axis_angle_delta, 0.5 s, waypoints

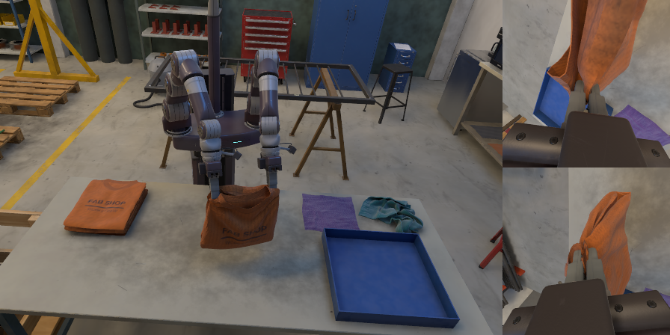R 563 -99 1195, 41 0 -91, -91 -1 -41, 8. L 561 109 1188, 41 0 -91, -91 0 -41, 8. Base. Camera 1443 -230 1952, -78 23 -58, 25 97 5

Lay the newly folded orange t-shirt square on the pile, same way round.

right position: 0.0 -0.1 0.0; rotation: 0.59 -0.29 -0.76 0.2; gripper: 0.5
left position: 0.0 -0.1 0.0; rotation: 0.71 -0.18 -0.69 0.2; gripper: 0.5
base: -6.6 -14.2 -5.4
